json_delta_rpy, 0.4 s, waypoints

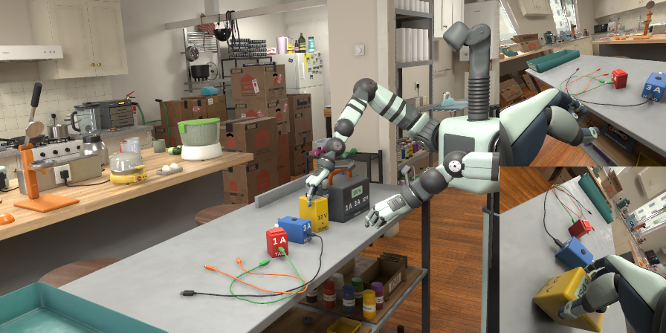R 560 -186 106, 1 -6 -100, 96 27 -1, 45, tips 12 -2 105, 13 74 105, 5 38 53, -9 36 47. L 547 162 128, 11 -64 -76, -99 -16 0, 18, tips 13 -18 105, 13 -61 106, 6 -37 62, -8 -34 55. Base. Camera 1226 1292 573, -27 -94 -20, -95 29 -7

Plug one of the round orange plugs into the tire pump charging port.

{"right": {"position": {"x": -3.6, "y": -2.1, "z": 55.6}, "rotation": {"roll": 0.9, "pitch": 0.0, "yaw": -0.8}, "grip": 0.74, "thumb": {"thumb_x": 1.0, "thumb_y": -8.9, "thumb_z": -1.9}, "index": {"index_x": 0.0, "index_y": 14.6, "index_z": -1.0}, "middle": {"middle_x": 0.0, "middle_y": -1.0, "middle_z": 8.0}, "ring": {"ring_x": 0.1, "ring_y": -2.1, "ring_z": 8.1}}, "left": {"position": {"x": 3.7, "y": 2.7, "z": -1.2}, "rotation": {"roll": 0.1, "pitch": -0.2, "yaw": 0.1}, "grip": 0.24, "thumb": {"thumb_x": 0.1, "thumb_y": 0.5, "thumb_z": 0.1}, "index": {"index_x": -0.1, "index_y": -0.3, "index_z": 0.0}, "middle": {"middle_x": 0.0, "middle_y": 0.0, "middle_z": 0.1}, "ring": {"ring_x": 0.0, "ring_y": 0.0, "ring_z": 0.1}}, "base": {"forward": 0.0, "left": -0.1, "turn_left": 0.0}}
